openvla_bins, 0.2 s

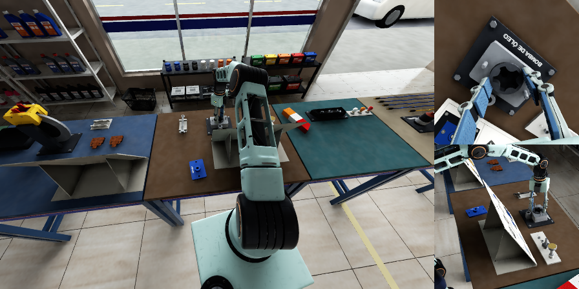R 14 -172 967, 0 61 79, 49 -69 53, 58. Camera 727, 0 -61 -79

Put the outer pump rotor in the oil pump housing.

128 128 128 128 127 129 126
